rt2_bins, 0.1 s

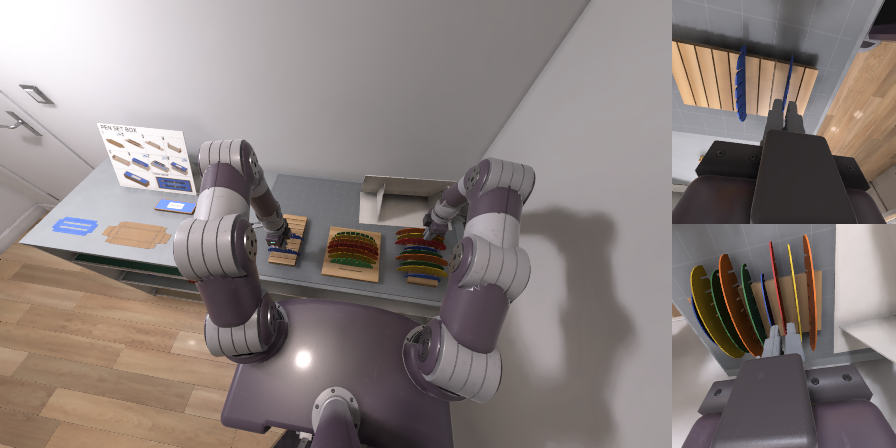R 501 -281 114, -1 0 -100, 100 0 -1, 10. L 385 274 100, 0 0 -100, -100 1 0, 8. Base. Camera 13 11 872, 54 8 -84, 15 -99 0

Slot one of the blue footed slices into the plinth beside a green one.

0 128 128 128 128 128 128 228 128 129 127 128 128 128 230 128 128 128
